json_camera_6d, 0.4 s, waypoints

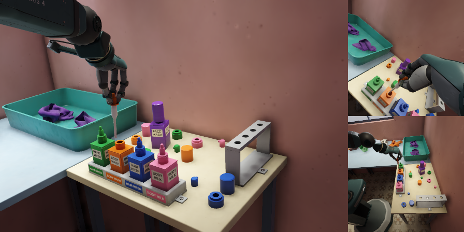R -155 -47 819, -7 87 50, 46 -41 79, 4, tips 16 36 124, 23 53 125, 6 58 125. Base. Camera 1269, -7 -93 -35
{"arm": {"position": [-0.155, -0.047, 0.819], "rotation": [-0.884, -0.284, 0.371, 0.462, -0.412, 0.785], "gripper": 0.004, "thumb": [0.016, 0.036, 0.124], "index": [0.023, 0.053, 0.125], "middle": [0.006, 0.058, 0.125]}, "base": [0.000, 0.000, 0.000]}

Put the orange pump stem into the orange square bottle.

{"arm": {"position": [-0.151, 0.006, 0.840], "rotation": [-0.929, -0.186, 0.320, 0.370, -0.466, 0.804], "gripper": 0.000, "thumb": [0.016, 0.050, 0.119], "index": [0.022, 0.047, 0.123], "middle": [0.006, 0.049, 0.122]}, "base": [0.000, 0.000, 0.000]}
